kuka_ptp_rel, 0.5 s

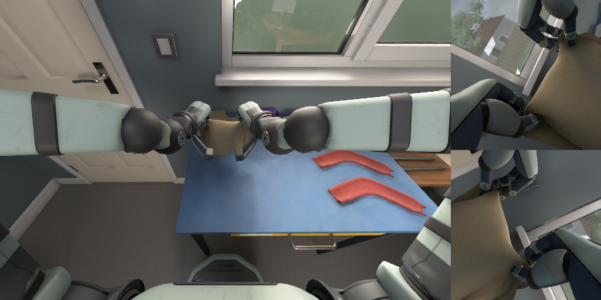R joints 148 26 60 128 51 30 -20, 515 -54 1026, 57 -2 -82, 76 41 51, 3, tips 14 31 104, 19 48 106, 4 47 106, -11 41 103. L joints 155 23 49 128 41 29 -18, 516 69 1027, 57 -1 -82, -76 39 -52, 2, tips 15 -34 104, 13 -50 105, 3 -47 105, -10 -43 103. Torso joints 598. Base. Head 0 49. Camera 134 7 1329, 66 0 -75, 0 -100 1

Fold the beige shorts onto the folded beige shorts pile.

R: PTP_REL {A1 -0.14, A2 -1.08, A3 0.21, A4 -0.60, A5 0.29, A6 -0.20, A7 0.50}
R: GRIP(0.0)
L: PTP_REL {A1 -0.11, A2 1.05, A3 -0.45, A4 0.25, A5 -0.56, A6 0.24, A7 -0.93}
L: GRIP(0.0)
SET_base({forward 3.0, left 16.2, turn_left -0.12})
